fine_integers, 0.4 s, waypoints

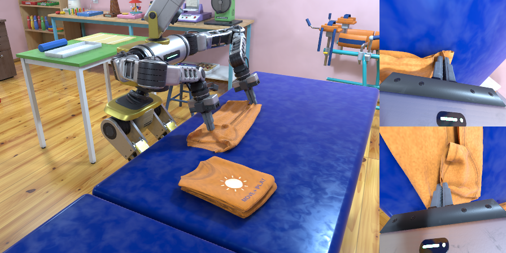R 349 -98 33, 31 2 -95, 95 6 31, 3. L 389 243 27, 44 3 -90, 89 13 43, 4. Base. Camera 924 -1173 615, -48 77 -43, 85 52 -1
34940,-9792,3268,19896,21143,3386,297,38868,24308,2675,18318,20977,4479,372,0,0,0

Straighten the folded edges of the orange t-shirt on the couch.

34959,-9802,3266,19935,21150,3479,3297,38885,24318,2676,18353,21025,4445,2772,88,-3,3
